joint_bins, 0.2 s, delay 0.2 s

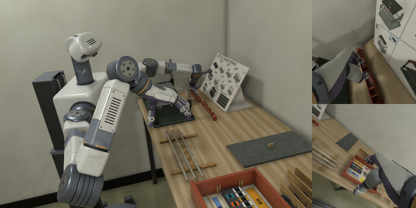R joints 81 72 -27 119 -85 103 -152, 411 -325 1184, 5 3 -100, 95 29 6, 96, tips 15 -12 123, 21 106 124, 4 106 125, -13 107 122, -28 104 102. L joints 86 55 -106 43 -115 79 -79, 566 686 833, 1 0 -100, 27 -96 0, 12, tips 15 -28 124, 15 -67 125, 6 -43 74, -10 -40 66, -22 -39 60. Torso joints 628. Base. Camera 453 -1037 1572, -9 90 -42, 99 5 -11

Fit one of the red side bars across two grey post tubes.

128 128 128 128 128 128 128 255 128 128 128 128 128 128 128 128 128 128 128 128 128 128 128 128 128 128 128 128 128 128 0 128 129 127 128 129 127 128 128 128 128 128 128 128 128 128 128 128 128 128
